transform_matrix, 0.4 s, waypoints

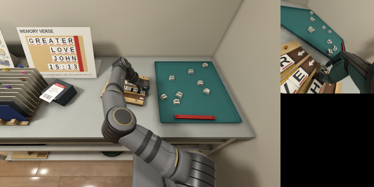R 485 140 40, 5 -2 -100, -24 -97 0, 12, tips 13 21 104, 13 54 105, 6 37 53. Base. Head 0 53. Camera 14 160 633, 61 0 -79, 0 -100 0
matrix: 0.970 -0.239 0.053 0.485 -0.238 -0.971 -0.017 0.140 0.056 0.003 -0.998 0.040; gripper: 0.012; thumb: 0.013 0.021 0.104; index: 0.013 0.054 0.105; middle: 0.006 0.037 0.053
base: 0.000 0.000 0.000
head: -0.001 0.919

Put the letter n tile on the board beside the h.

matrix: 0.971 -0.238 0.018 0.491 -0.238 -0.971 -0.006 0.158 0.019 0.002 -1.000 0.038; gripper: 0.000; thumb: 0.014 0.033 0.101; index: 0.015 0.041 0.101
